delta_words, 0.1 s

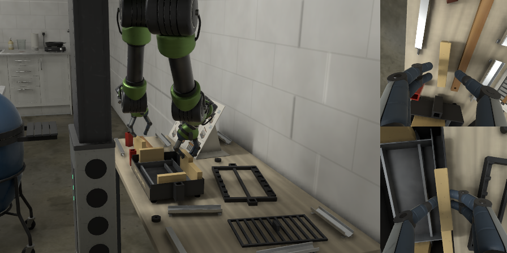R -2 607 1746, -3 97 25, 95 -5 31, 15, tips 0 -16 143, 12 17 146, -12 17 145. L -239 608 2074, 0 100 0, 88 0 47, 42, tips 0 30 145, 12 -29 147, -12 -29 147. Base. Camera 728, 1 26 96, 100 -2 0

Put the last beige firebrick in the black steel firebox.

R down 13 close 15t500526487i500475488m500476489 L down 26 close 7t500498500i500503500m500503500 B500500500
